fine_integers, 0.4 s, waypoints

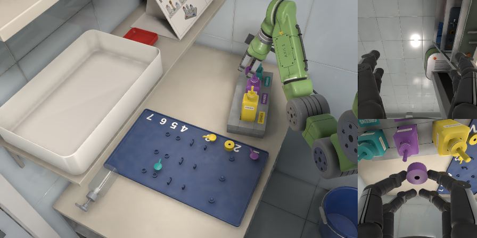R 486 -551 1058, 33 6 -94, -16 99 0, 30, tips 18 -23 146, 18 23 146, -18 10 142, -18 -9 142. L 468 359 964, 0 0 -100, 0 -100 0, 126, tips 18 74 147, 18 -74 147, -18 -74 147, -18 74 147. Base. Camera 189 321 1873, 37 -52 -77, -86 -51 -7
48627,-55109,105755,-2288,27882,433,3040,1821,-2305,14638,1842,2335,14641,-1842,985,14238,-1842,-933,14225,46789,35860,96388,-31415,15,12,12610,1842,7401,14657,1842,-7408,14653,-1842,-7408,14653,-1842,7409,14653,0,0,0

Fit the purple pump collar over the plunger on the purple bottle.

47203,-57518,105796,-3524,27714,569,1589,1821,-1261,14333,1842,828,14155,-1842,965,14190,-1842,-906,14213,46760,35855,96323,-31408,8,-1,12610,1842,7401,14657,1842,-7408,14653,-1842,-7408,14653,-1842,7409,14653,-2,10,-1
